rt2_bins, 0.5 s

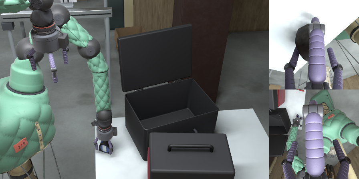R 420 6 1527, 0 0 -100, 0 -100 0, 102. L 253 367 760, -2 -1 -100, 31 -95 0, 78. Camera 1192 -529 2167, -50 61 -62, 77 63 0

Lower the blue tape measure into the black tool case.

0 128 128 128 128 128 128 0 128 128 121 128 128 128 60
